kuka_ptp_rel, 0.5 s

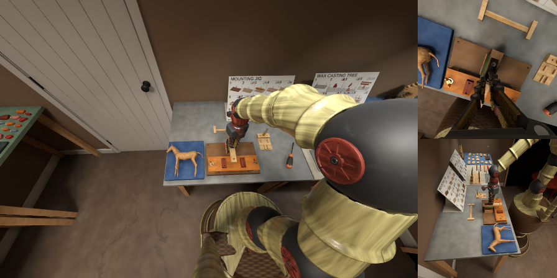R joints -9 -11 31 115 0 45 164, 420 60 133, -1 0 -100, 41 -91 0, 7. Torso joints 179. Base. Head 0 58. Camera 43 192 805, 52 0 -85, 0 -100 0

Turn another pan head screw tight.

PTP_REL {A1 0.31, A2 -0.30, A3 -0.08, A4 0.25, A5 0.46, A6 -0.03, A7 -36.10}
GRIP(16.3)
